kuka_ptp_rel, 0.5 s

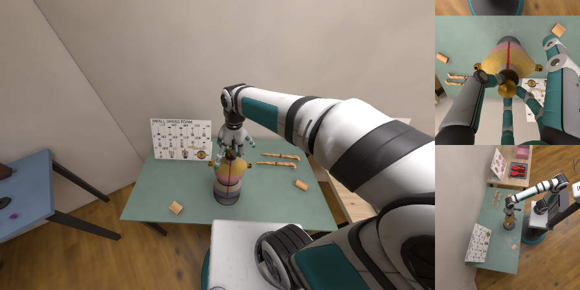R joints -25 -10 120 -2 69 -11, 401 150 420, 2 -2 -100, 81 59 0, 28, tips 0 -21 146, 93 -30 143, 13 18 146, -13 19 147, -97 -32 142. Torso joints 674. Base. Camera 19 191 897, 66 3 -75, 5 -100 0

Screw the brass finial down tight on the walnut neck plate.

PTP_REL {A1 -0.02, A2 -0.09, A3 0.12, A4 -0.27, A5 -0.18, A6 56.37}
GRIP(13.4)
SET_index({index_x -1.1, index_y 0.6, index_z 0.7})
